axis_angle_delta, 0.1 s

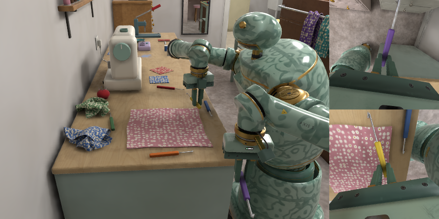R 422 -12 216, 0 0 -100, -98 -20 0, 13. L 379 433 212, -1 -1 -100, 99 -12 0, 13. Base. Camera 611 962 686, -5 -89 -46, -100 6 0

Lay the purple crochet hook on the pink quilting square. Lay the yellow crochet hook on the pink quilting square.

right position: 0.0 -0.1 0.0; rotation: 0.98 -0.17 -0.05 0.1; gripper: 0.9
left position: 0.0 -0.1 0.0; rotation: 0.94 0.32 -0.13 0.1; gripper: 0.9
base: -0.1 3.1 0.3
